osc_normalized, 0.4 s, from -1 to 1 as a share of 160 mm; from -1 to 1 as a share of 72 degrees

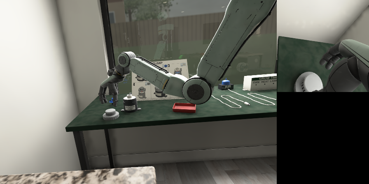R 705 99 869, 5 8 -100, 100 0 5, 70, tips 20 11 149, 31 101 150, 8 100 150, -13 48 79. Base. Camera 83 564 1104, 63 -73 -25, -77 -63 -9

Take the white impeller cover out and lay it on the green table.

[0.000, 0.000, 0.021, 0.005, 0.000, -0.006, -0.22, 0.000, 0.000, 0.000, 0.000, 0.000, 0.000, 0.000, 0.000, 0.000, 0.000, 0.000, 0.000, 0.000, 0.000, 0.000]
